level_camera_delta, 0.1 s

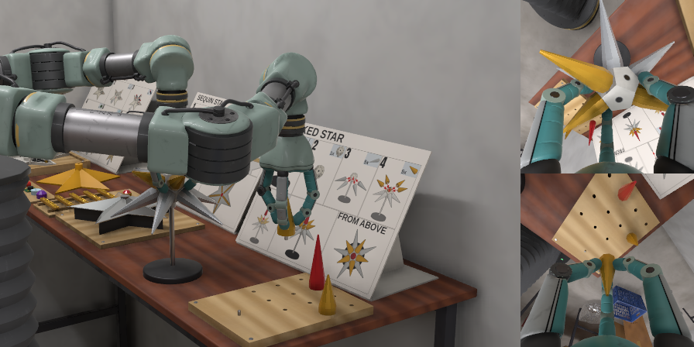R 46 427 1368, 0 100 0, 75 0 -66, 19, tips 0 -18 145, 15 9 145, -15 8 146. L -166 418 1569, 0 100 0, -41 0 91, 60, tips 0 57 147, 25 -15 146, -23 -14 146. Base. Camera 595, 0 25 97, 100 0 0

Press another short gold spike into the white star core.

R500499500500500500485t500518491i478486486m524486484 L500501499501500500485t500485499i485511494m514510494 B500500500
